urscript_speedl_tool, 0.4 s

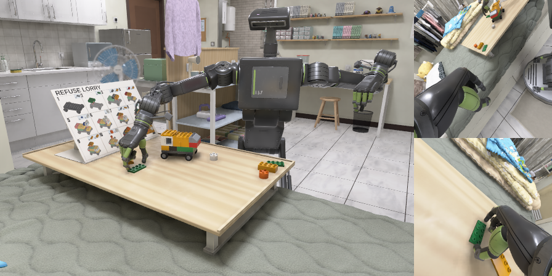R -251 400 984, 0 100 0, -51 0 -86, 41, tips 15 8 118, 14 85 118, 6 43 74, -9 40 66, -21 39 59. L 625 243 1203, 1 100 1, 84 -1 54, 8, tips 15 -31 125, 15 -63 125, 6 -44 75, -10 -40 66, -22 -39 59. Base. Camera 529, 0 29 96, 100 0 0

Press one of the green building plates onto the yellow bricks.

speedl(in_tool([0.002, -0.002, 0.029, 0.00, 0.00, 0.00]), a=5) # right
rq_move(145) # right
set_thumb([0.000, 0.000, 0.000]) # right
set_index([0.000, 0.000, 0.000]) # right
set_middle([0.000, 0.000, 0.000]) # right
set_ring([0.000, 0.000, 0.000]) # right
set_little([0.000, 0.000, 0.000]) # right
speedl(in_tool([0.001, 0.002, 0.000, 0.00, 0.00, 0.00]), a=5) # left
rq_move(234) # left
set_thumb([0.000, 0.000, 0.000]) # left
set_index([0.000, 0.000, 0.000]) # left
set_middle([0.000, 0.000, 0.000]) # left
set_ring([0.000, 0.000, 0.000]) # left
set_little([0.000, 0.000, 0.000]) # left
set_base([0.000, 0.000, 0.000])
